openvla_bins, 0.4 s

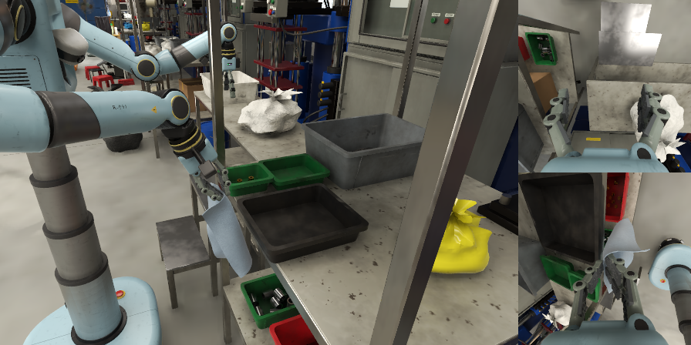R -81 47 734, 38 70 60, -80 58 -17, 3. L -125 -314 1320, -2 89 46, -38 -43 82, 104. Camera 497, 1 -89 -46

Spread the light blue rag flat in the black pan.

128 128 128 128 128 128 0 128 128 128 128 128 128 255
